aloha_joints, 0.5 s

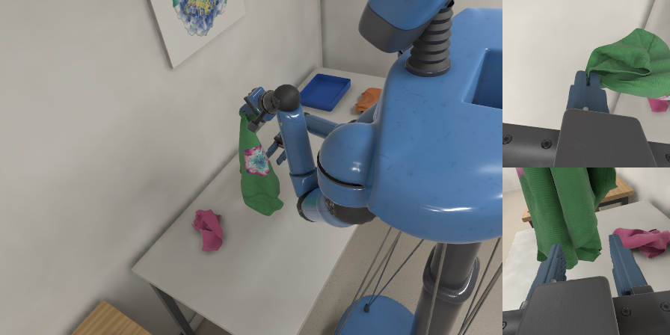R joints 23 31 46 77 -103 -106, 584 -199 1068, 12 98 -16, 99 -12 0, 51. L joints -40 34 124 -23 -100 -71, 566 -74 1396, 84 -19 -50, -52 -5 -85, 2. Torso joints 842. Base. Camera -109 700 2086, 50 -54 -68, -82 -55 -16
[-0.692, 0.596, 2.167, -0.405, -1.751, -1.231, 0.02, 0.400, 0.537, 0.804, 1.342, -1.799, -1.848, 0.54, 0.842, 0.000, 0.000, 0.000]

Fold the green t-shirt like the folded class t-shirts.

[-0.692, 0.594, 2.170, -0.405, -1.750, -1.232, 0.00, 0.317, 0.483, 0.898, 1.364, -1.720, -1.790, 0.58, 0.842, 0.000, 0.000, 0.000]
